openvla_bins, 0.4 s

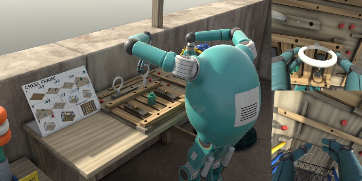R 382 -154 2186, 0 90 44, -94 -15 32, 26, tips 0 -22 145, 12 21 146, -12 21 147. L 66 -137 2056, 0 90 44, 62 -34 71, 84, tips 0 57 145, 12 -50 146, -12 -40 147. Base. Camera 955, 0 -90 -44

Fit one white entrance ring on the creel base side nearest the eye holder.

128 128 128 128 128 128 52 128 128 128 128 128 128 128 128 128 135 132 127 129 127 127 141 128 130 128 128 127 128 128 127 128 128 128 128
